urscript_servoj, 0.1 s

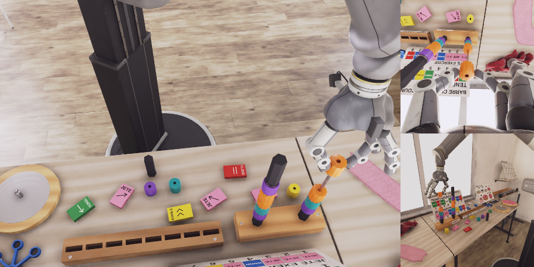R joints 8 52 -24 77 3 53 -80, 702 -299 339, 11 -17 -98, 83 55 0, 31, tips 0 -29 176, 30 97 176, 0 25 178, -30 95 176. Torso joints 980. Base. Camera 608 -735 896, -27 53 -80, 89 46 0
servoj([0.1313, 0.9014, -0.4205, 1.3403, 0.0500, 0.9188, -1.3902])
rq_move(204)
set_thumb([0.000, -0.029, 0.176])
set_index([0.030, 0.097, 0.176])
set_middle([0.000, 0.025, 0.178])
set_ring([-0.030, 0.095, 0.176])
set_torso([0.980])
set_base([0.000, 0.000, 0.0000])

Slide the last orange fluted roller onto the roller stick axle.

servoj([0.1314, 0.9065, -0.4194, 1.3367, 0.0510, 0.9168, -1.3882])
rq_move(229)
set_thumb([0.000, -0.019, 0.173])
set_middle([0.000, 0.009, 0.173])
set_ring([-0.030, 0.094, 0.176])
set_base([0.000, 0.000, -0.0001])
